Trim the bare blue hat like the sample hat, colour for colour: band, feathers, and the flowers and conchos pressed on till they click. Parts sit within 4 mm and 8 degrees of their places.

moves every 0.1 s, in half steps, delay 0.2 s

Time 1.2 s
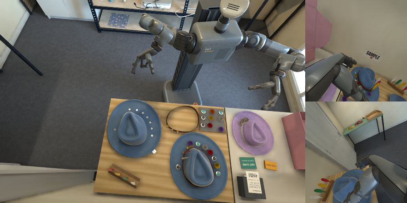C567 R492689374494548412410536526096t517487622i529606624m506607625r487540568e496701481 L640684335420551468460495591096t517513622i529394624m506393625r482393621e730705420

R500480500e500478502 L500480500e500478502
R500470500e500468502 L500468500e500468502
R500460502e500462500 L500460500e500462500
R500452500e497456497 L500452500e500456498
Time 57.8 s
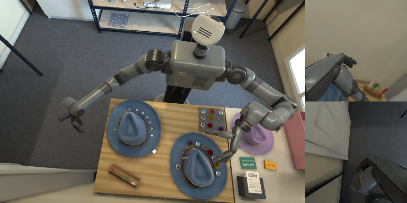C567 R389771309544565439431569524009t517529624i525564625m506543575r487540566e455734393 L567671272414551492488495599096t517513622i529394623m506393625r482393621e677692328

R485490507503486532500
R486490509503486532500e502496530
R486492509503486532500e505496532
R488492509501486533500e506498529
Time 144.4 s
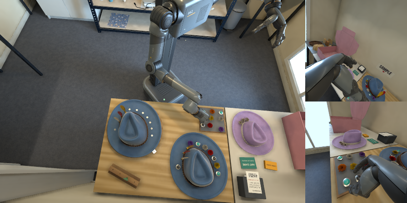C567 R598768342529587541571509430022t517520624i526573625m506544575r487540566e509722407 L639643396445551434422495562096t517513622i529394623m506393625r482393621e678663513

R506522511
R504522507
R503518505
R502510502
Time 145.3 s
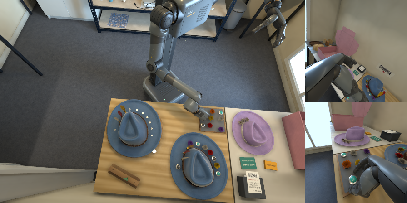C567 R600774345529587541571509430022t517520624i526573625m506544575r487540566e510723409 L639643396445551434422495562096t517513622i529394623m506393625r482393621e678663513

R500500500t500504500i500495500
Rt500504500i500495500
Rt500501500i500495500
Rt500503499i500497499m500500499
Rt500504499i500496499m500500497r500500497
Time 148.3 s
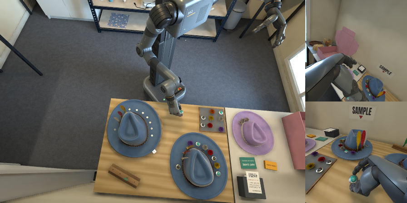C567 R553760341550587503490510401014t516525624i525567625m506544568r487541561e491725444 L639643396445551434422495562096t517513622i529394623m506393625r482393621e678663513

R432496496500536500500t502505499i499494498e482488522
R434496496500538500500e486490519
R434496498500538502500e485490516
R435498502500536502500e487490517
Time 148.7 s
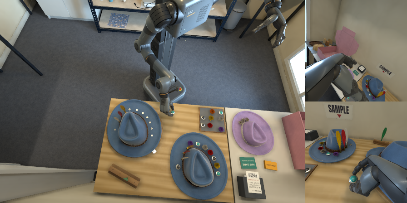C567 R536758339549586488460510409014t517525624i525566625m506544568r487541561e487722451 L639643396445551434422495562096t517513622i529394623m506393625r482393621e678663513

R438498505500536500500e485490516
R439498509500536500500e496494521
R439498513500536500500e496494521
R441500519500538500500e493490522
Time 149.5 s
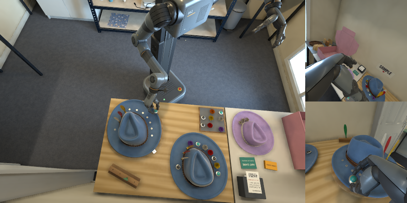C567 R508758343534587463417510445014t517525624i525566625m506544568r487541561e482717460 L639643396445551434422495562096t517513622i529394623m506393625r482393621e678663513

R446502534500538500500e498492521
R446504534500536502500e494488518
R448504534502536500500e490488512
R446504532502536500500e483486508
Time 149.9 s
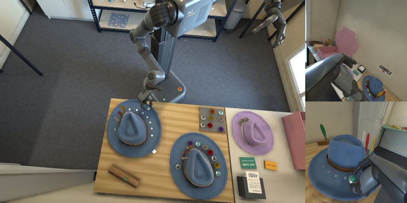C567 R495758350523586455405510471014t517525624i525566625m506544568r487541561e480714465 L639643396445551434422495562096t517513622i529394623m506393625r482393621e678663513

R447504530500536500500e489490506
R454516522500532502500e505500505
R464528514500526502500e516510499
R482534502500514500500
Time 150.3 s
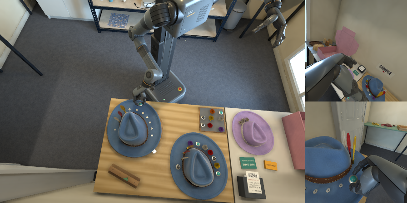C567 R483759357510586451401510497014t517525624i525566625m506544568r487541561e478712467 L639643396445551434422495562096t517513622i529394623m506393625r482393621e678663513

R494532493500506500500
R498520492
hold
hold
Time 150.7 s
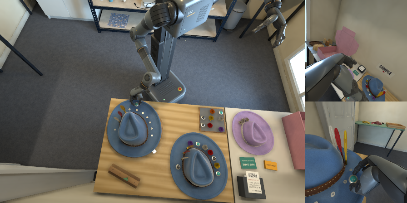C567 R479765357505586450401509507014t517525624i525566625m506544568r487541561e480714466 L639643396445551434422495562096t517513622i529394623m506393625r482393621e678663513

hold
hold
R503504487
R505510474
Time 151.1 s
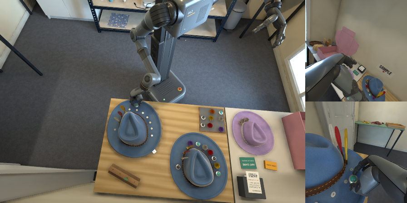C567 R479766357504586450401509507014t517525624i525566625m506544568r487541561e481715465 L639643396445551434422495562096t517513622i529394623m506393625r482393621e678663513

R504510471
R503510475
R501510485
R499512496
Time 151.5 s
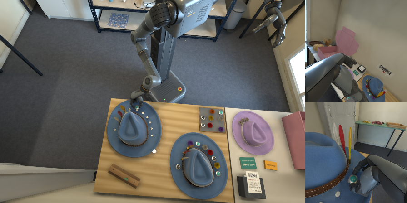C567 R480768352505587450401509507014t517525624i525566625m506544568r487541561e482717460 L639643396445551434422495562096t517513622i529394623m506393625r482393621e678663513

R498510498
R498510498e493498497
hold
Rt501504499i500497499
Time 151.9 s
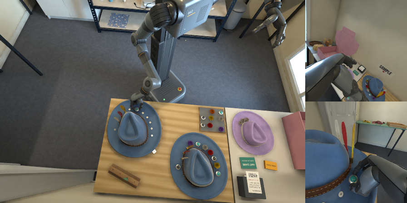C567 R480770350504587450401509507014t517525624i525566625m506544568r487541561e482718459 L639643396445551434422495562096t517513622i529394623m506393625r482393621e678663513

Rt500502500i500499500
Rt500499500i500501500
Ri500501500
Rt500498500i500502500
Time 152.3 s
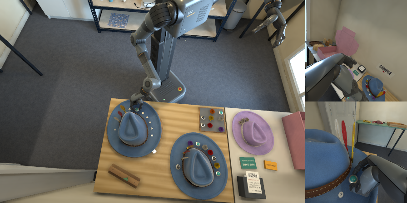C567 R480771350505586450401509507015t517524624i525567625m506544568r487541561e481717459 L639643396445551434422495562096t517513622i529394623m506393625r482393621e678663513

Rt500498500i500502500
Rt500498500
Rt500499500i500501500m500500502r500500502
Ri500501500m500500504r500499504
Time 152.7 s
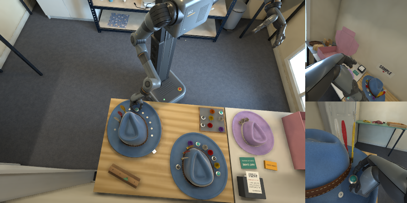C567 R480771350505587450401509507018t517522624i526569625m506544569r487541561e481717459 L639643396445551434422495562096t517513622i529394623m506393625r482393621e678663513

Rm500500505r500499504
Rm500500504r500499504
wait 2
R500488500m500500501
R500478500
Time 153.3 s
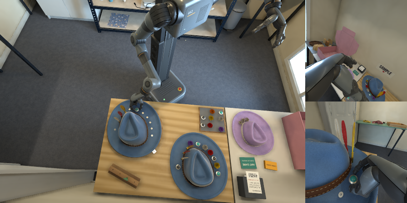C567 R480771350505587450401509507019t517522624i526570625m506544574r487540566e481717459 L639643396445551434422495562096t517513622i529394623m506393625r482393621e678663513

R500480500t500501500
R500488500t500503500i500497500
R500496500501506496500t500509500i499491500
R500502500500512492500t499507500i499492500
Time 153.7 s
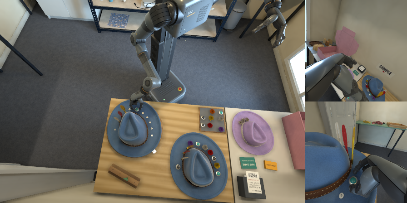C567 R480768350504587450401509507019t517522624i526570625m506544575r487540566e481717459 L639643396445551434422495562096t517513622i529394623m506393625r482393621e678663513

R500504500t501514497i499487496m500500499r500500499
Rt500501500i500498500m500500501r500500501
R500502500t500503500i500498500
R500502500i500501502m500500501r500500501
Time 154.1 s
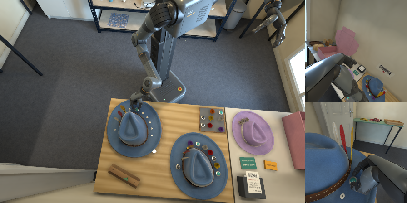C567 R480768350505586450402513512001t517533623i525558623m506544574r487540566e483718458 L639643396445551434422495562096t517513622i529394623m506393625r482393621e678663513

R500504500t500504499i500496499
R500508500t502522492i498478490m500500497r500500498
R500514500t500501500i500500501m500500499r500500499
R500518502t500502500i500498500m500500499
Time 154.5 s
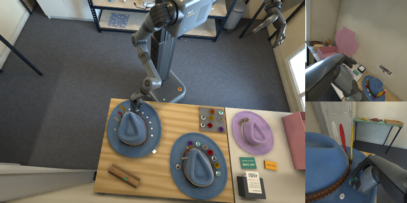C567 R480768350505586450402513512000t517535623i524557624m506544575r487540567e483719458 L639643396445551434422495562096t517513622i529394623m506393625r482393621e678663513

R500524502t500502500i500497499m500500499r500501498
R500528500t500503499i500495497m500500497r500500497
R500530500t500504499
R500528500506502499500t499505498i499493497m500500497r500500497
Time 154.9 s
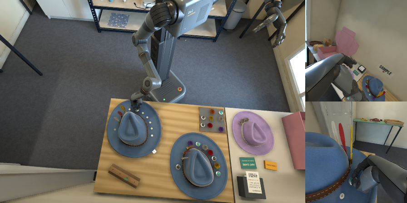C567 R480769350505586449402512512000t518538622i524555624m506544574r487540566e483719459 L640643397445551434422495562096t517513622i529394623m506393625r482393621e678663513

R500528500t499506498i499492497m500500497r500500497
Rt499507498i499491497m500500497
R500528500t499509497i499490496m500500497r500501498
R500532500t500510497i499489496e495500495
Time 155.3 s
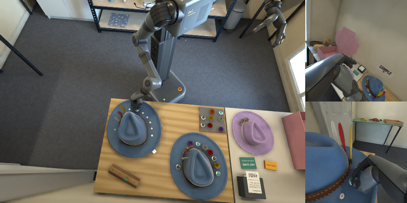C567 R480769350504586448402512513000t519538622i524555623m506544569r487540561e484719458 L640643397445551434422495562096t517513622i529394623m506393625r482393621e678663513

R500534500t500511496i499489495m500500498r500501499
R500534500t500512496i499487495r500501499
hold
R500534500t500513495i499485493m500501498r500501498
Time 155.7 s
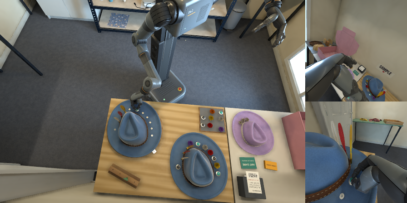C567 R480769350504585448402512513000t519538622i524555624m506544567r487541560e483718458 L640643397445551434422495562096t517513622i529394623m506393625r482393621e678663513

Rt500512496i499487494r500501498
R500532500t499510497i499489495
R500514500t499506498i499493497m500499502r500499501
R500490500506498499500t498497501i500502500m500500506r500498506
R501464512504492501500t498491502i501508501m500498508r500499507
R503442524501486506500t499489502i501510502m500499508r500499506e478476531
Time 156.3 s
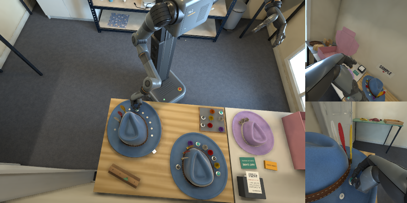C567 R480769350504586449402513513000t519538622i524555624m506545565r486543557e483719458 L640643396445551434422495562096t517513622i529394623m506393625r482393621e678663513

R520450518499476504500r500499505e473474524
R539470500498468502500t499497500i500503500r500499503e474478512
R547488482500464502500t500499500e475486497
R551498473500462500500e477490487
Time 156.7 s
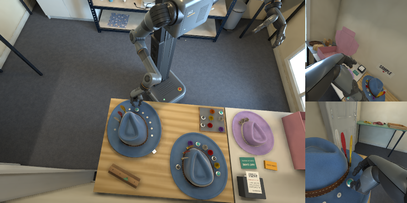C567 R482760353508587451401510502008t517529624i525564625m506543574r487541565e479715463 L639643396445551434422495562096t517513622i529394623m506393625r482393621e678663513

R553500472500462500500e478492482
R556498476500462500500e477492480
R556496476500462498500e478492476
R556496476500462498500e480492472
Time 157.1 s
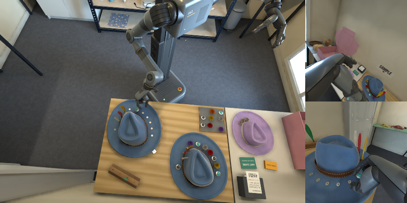C567 R495758348522587456405509471009t517528624i525564625m506543575r487540567e473712459 L639643395445551434422495562096t517513622i529394623m506393625r482393621e678663513

R558498473500462500500e481494467
R563502470500462500500e483496461
R569502469500462500500e486498454
R575502469500462498500t500497500i500503500e491502449
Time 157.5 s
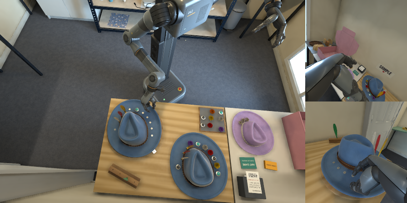C567 R508758343534587464417509445009t517528624i525564625m506543575r487540567e469711452 L639643396445551434422495562096t517513622i529394623m506393625r482393621e678663513

R580502470500464498500t500491500i501509500e498506445
R584502472500466500500t500490500i501510500e506508441
R584504472500470500500e512510440
R584506474500472500500
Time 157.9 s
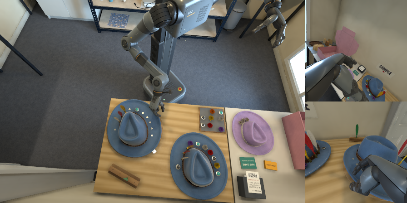C567 R523758337542587474434510426013t517525624i525567625m506543575r487540567e468712443 L639643396445551434422495562096t517513622i529394623m506393625r482393621e678663513

R582506474500474500500
R582506474500474500500
R584506474500474498500
R584506474500476498500e532506438
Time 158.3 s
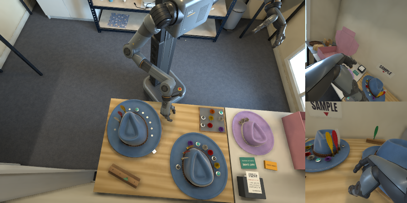C567 R542759331547587483451510413024t517518624i526575625m506543575r487540567e472714429 L639643396445551434422495562096t517513622i529394623m506393625r482393621e678663513

R584506474500476500500
R584506474500474500500
R584506474500474500500
R585506476500476500500
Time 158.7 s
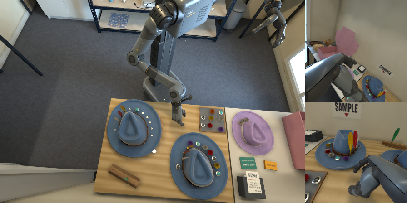C567 R564761325549587494471510405024t517518624i526575625m506543575r487540567e482716413 L639643396445551434422495562096t517513622i529394623m506393625r482393621e678663513

R585506476500476500500
R584506474500476498500
R584506474500476498500e556486445
R584506474500476500500
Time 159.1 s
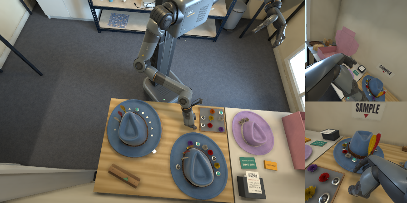C567 R583763320550587504490510401024t517518624i526575625m506543575r487540567e494716401 L639643396445551434422495562096t517513622i529394623m506393625r482393621e678663513

R584504474500476500500
R585506476500476500500
R585506476500476500500
R580506474500476500500
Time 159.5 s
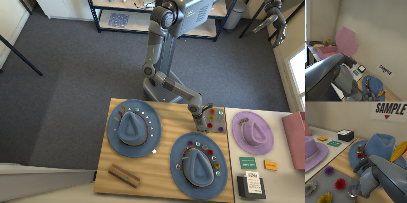C567 R599764315549587512506510401024t517518624i526575625m506543575r487540567e505713392 L639643396445551434422495562096t517513622i529394623m506393625r482393621e678663513

R563504480498482498500
R544502486498488498500
R521500493500494500500
hold
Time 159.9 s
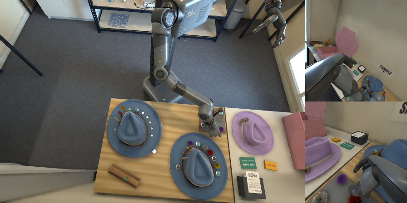C567 R618766310546587520524510403024t517518624i526575625m506543575r487540567e524706384 L640643396445551434422495562096t517513622i529394623m506393625r482393621e678663513

hold
hold
hold
hold
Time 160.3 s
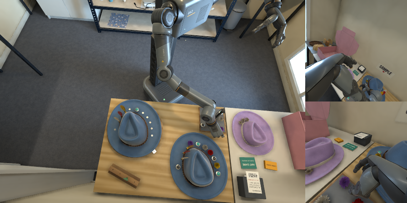C567 R619765310545587521526510404024t517518624i526575625m506543575r487540567e525706383 L639643396445551434422495562096t517513622i529394623m506393625r482393621e678663513

R518512508
R532524518
R532528516
R521526510
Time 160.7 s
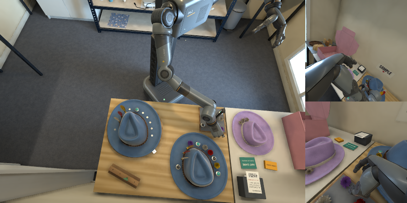C567 R623768312546586521526510404024t517518624i526575625m506543575r487540567e528706384 L639643396445551434422495562096t517513622i529394623m506393625r482393621e678663513

R511526506
R507524505
R502514502
hold
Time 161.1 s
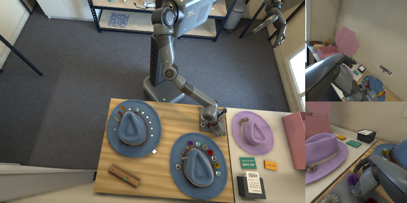C567 R626774313545587521526510404024t517518624i526575625m506543575r487540567e534706386 L639643396445551434422495562096t517513622i529394623m506393625r482393621e678663513

hold
Rt500504500i500498500
Rt500506500i500496500
Rt500506500
Rt500505500i500496500
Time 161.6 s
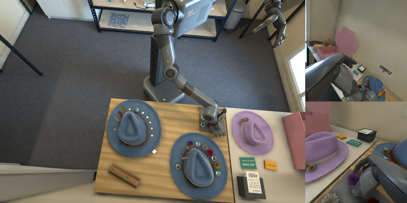C567 R626774313545587521526510404021t517521624i526573625m506543575r487540567e534706386 L639643396445551434422495562096t517513622i529394623m506393625r482393621e678663513

Rt500505500i500496500
Ri500496500
Rt500502499i500499500
Rt500504499i500497499m500500498r500500497
